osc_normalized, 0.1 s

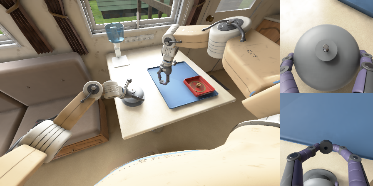R 497 -361 797, 0 1 -100, -99 -14 -1, 24, tips 0 -22 145, 0 19 146. L 489 -132 768, 35 -50 -79, -82 -58 0, 126, tips 0 83 141, 0 -82 142. Base. Head -22 51. Camera 102 -31 1279, 58 -23 -78, -37 -93 0

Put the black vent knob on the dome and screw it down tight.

[-0.001, 0.079, 0.099, -0.006, -0.001, 0.280, 0.85, 0.000, 0.000, 0.000, 0.000, 0.000, 0.000, -0.020, 0.028, 0.002, -0.031, -0.017, 0.002, -1.00, 0.000, 0.033, -0.030, 0.000, -0.040, -0.026, 0.000, 0.000, 0.000, 0.000, 0.000]
